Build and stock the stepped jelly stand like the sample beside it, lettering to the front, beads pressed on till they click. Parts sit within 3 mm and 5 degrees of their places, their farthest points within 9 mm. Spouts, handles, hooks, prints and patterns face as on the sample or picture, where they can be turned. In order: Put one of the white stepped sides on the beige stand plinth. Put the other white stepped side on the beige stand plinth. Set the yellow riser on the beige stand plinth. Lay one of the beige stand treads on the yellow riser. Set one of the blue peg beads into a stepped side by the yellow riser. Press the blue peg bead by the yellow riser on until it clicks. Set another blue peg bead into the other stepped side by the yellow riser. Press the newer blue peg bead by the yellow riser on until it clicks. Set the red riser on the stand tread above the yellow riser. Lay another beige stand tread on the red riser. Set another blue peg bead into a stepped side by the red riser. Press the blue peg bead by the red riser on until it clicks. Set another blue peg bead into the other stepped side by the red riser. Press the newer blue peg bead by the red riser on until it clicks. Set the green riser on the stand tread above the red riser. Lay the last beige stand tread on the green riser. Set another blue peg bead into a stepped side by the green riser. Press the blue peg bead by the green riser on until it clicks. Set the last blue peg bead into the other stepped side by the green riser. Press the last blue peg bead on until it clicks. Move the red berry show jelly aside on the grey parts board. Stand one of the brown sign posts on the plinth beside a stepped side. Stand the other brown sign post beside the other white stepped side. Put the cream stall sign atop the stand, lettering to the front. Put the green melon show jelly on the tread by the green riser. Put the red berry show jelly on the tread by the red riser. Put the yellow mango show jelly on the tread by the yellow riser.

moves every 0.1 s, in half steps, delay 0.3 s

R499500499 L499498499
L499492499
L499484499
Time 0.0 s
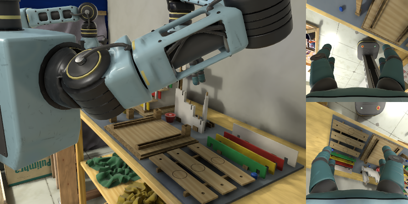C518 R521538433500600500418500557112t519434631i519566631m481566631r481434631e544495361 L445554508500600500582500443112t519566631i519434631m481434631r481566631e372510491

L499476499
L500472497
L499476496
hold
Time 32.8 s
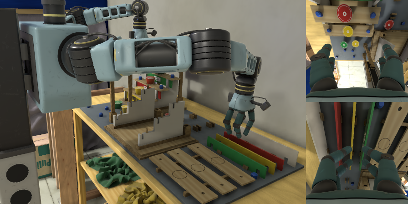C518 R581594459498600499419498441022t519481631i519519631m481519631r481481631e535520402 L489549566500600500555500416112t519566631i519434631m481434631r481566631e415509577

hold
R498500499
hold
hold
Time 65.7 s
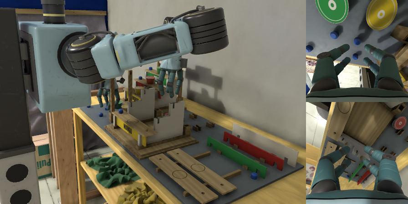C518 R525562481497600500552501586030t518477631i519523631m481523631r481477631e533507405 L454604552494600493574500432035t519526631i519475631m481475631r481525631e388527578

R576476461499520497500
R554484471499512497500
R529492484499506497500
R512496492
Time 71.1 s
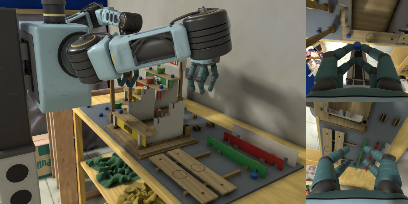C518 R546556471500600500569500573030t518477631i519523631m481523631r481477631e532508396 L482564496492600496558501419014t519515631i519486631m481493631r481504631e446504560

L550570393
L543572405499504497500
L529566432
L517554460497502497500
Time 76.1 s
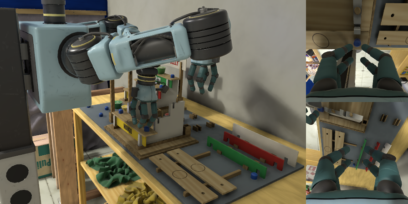C518 R546556471500600500569500573030t518477631i519523631m481523631r481477631e532508396 L497586465492600496554501416016t519516631i519485631m481485631r481515631e467514533

L497498501t500495500i500506500m500505500r500495500
L497500501t500495500i500506500m500505500r500495500
L497502501t500495500m500505500r500495500
Lt500495500m500505500r500496500
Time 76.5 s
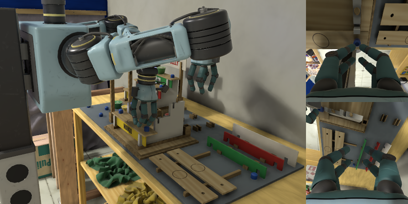C518 R546556471500600500569500573030t518477631i519523631m481523631r481477631e532508396 L497586464492600496554501416004t519511631i519491632m481490631r481510631e467514533

L497504501t500497499i500506497m500505498r500495498
L497506501t500489495i500519490m500517491r500482491
L497510501t500494497i500511495m500510495r500489495
L497512501t500497499i500506498m500505498r500494498
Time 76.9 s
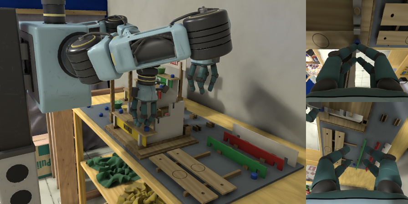C518 R546556471500600500569500573030t518477631i519523631m481523631r481477631e532508396 L497586464492600496554501416000t519507631i519494632m481493632r481507632e467514533

L497514501i500506498
L497520501t500495498i500510496m500508497r500491496
L497526501t500494497i500511495m500509496
L498528499
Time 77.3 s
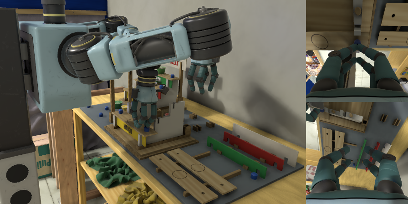C518 R546556471500600500569500573030t518477631i519523631m481523631r481477631e532507396 L497588465493600496554501416000t519507631i519494632m481494631r481506632e467515533

L498524499
L498508499
L498492499
L498488499
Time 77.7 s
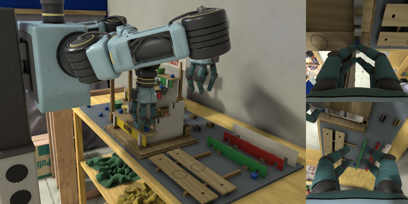C518 R546556471500600500569500573030t518477631i519523631m481523631r481477631e532508396 L497588465494600497554501416000t519507630i519494631m481494631r481506631e467515533

hold
Lt500494498m500510496r500490496
Lt500493498i500511495m500511495r500489495
Lt500492497i500512494m500512494r500487494
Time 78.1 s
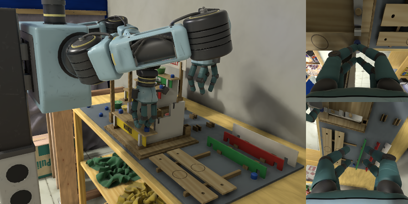C518 R547557471500600500569500573030t518477631i519523631m481523631r481477631e532508396 L497587464492600496554501416000t519507630i519495631m481494631r481506631e467515533

R500500500t500504500i500496500m500496500r500504500 Li500513494
R510508498500502500500t500506498i500490497m500490497r500510497 Lt500498498i500506496m500506496r500494496
R523520497t500503500i500497500m500496500r500503500 L497496501t500508500i500492499m500493499r500507499
R547538492501506498500t500507498i500488496m500488496r500512496 L496484505t500516500i500483500m500484500r500516500
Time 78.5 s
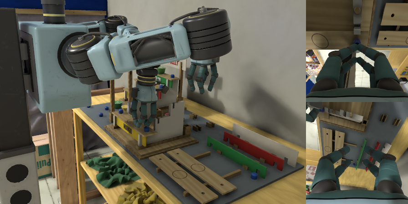C518 R546556471500600500569500573029t518477631i519523631m481523631r481477631e532508396 L497587464492600496554501416000t519507631i519495631m481494631r481506631e467515533

R570556489502510496500t500498501i500502501m500501501r500498501 L498470514i500482500m500484500r500517500
R590572484502514496500t500505498i500491497m500491497r500510497e508524508 L497456542m500487501
R601580482502516494500t500497502i500506502m500506502r500495502 L499446574t500504500
R606584482502518494500t500498501 L496444605501500498500
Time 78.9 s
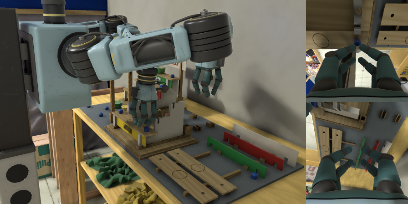C518 R553562470500600501571500571014t518484630i519514629m481514629r481486629e532510396 L497585465492600496554501416020t519519631i519484631m481483631r481517631e467514534

R606584482503518493500r500493502 L497446623502500496500m500499500r500501500
R606586482503518493500i500503501 L496452631e434474587
R602588481503518493500 L496456636503500497500
R594590484503516493500 L496460636503500497500
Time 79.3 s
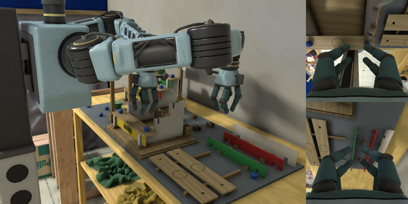C518 R571576467502600502577498563021t518481631i519518631m481518631r481483631e534515399 L497576480494600496554500416030t519523631i519477631m481477631r481523631e460509546

R581586485501514494500 L497460638504500495500
R557572490501508494500 L497460638504500495500
R531554494 L497460638
R512532498502502496500 L495462637503500497500
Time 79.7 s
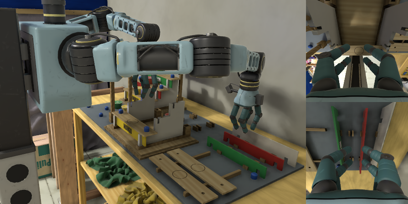C518 R588591464504600503583495555022t518481631i519519631m481519631r481481631e536523406 L497568503496600497554499416030t519523631i519477631m481477631r481523631e447506560

L496462636503500497500
L496462631503500497500
L497464623503500497500e447494523
L498472597e463496515
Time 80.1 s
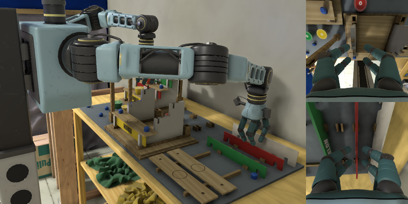C518 R592599463506600503584494554022t518481631i519519631m481519631r481481631e536526409 L497562526499600498554499416030t519523631i519477631m481477631r481523631e434506570

L499482569
L499490537
hold
hold
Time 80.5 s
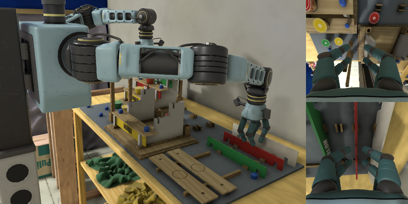C518 R592599464506600503584493554022t518481631i519519631m481519631r481481631e536526409 L497557544500600499554499416030t519523631i519477631m481477631r481523631e426506573

hold
hold
hold
hold
hold
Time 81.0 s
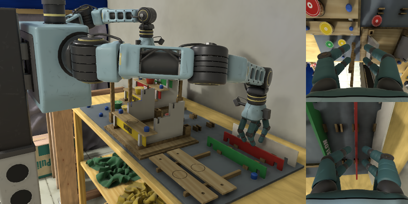C518 R592599464506600503584493554022t518481631i519519631m481519631r481481631e536526409 L497556546500600500554500416030t519523631i519477631m481477631r481523631e425506573

hold
R496510500t500505500i500495500m500495500r500505500
R496524500
R496534500m500495500
R496536500t500505500i500495500m500495500r500505500
R496526500t500505500i500495500m500495500r500505500
Ri500495500m500495500
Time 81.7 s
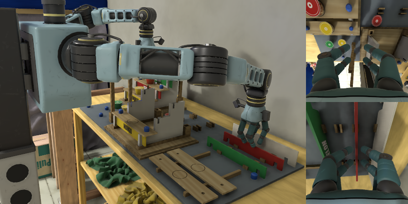C518 R592602464506600503584493554014t518485631i519515631m481515631r481485631e536528410 L497556546500600500554500416030t519523631i519477631m481477631r481523631e425506573

Rt500505500i500495500m500495500r500505500 L496498500
Rt500505500i500495500m500495500r500505500
Rt501500500i500499500m500497500r500505500
Rt500508496i500486493m500486493r500513494
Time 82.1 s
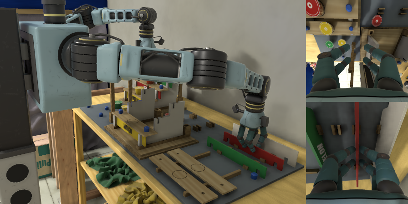C518 R592606464506600503584493554004t518490631i519510631m481510631r481490631e536529411 L497556546500600500554500416030t519523631i519477631m481477631r481523631e425506573

Rt500517490i500472483m500473483r500526484
Rt500524484i500464473m500464473r500535473
Rt500523485i500465474m500465474r500534474
R498494499t500522487i500466475m500466475r500533475
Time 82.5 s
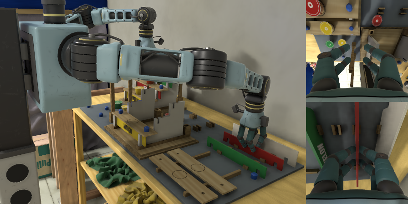C518 R592606464506600503584493554000t519492630i519508631m481508631r481492631e536529411 L497556546500600500554500416030t519523631i519477631m481477631r481523631e425506573

R498482499
R496464498500504500500
R483436504502518501500
R466414509502534501500
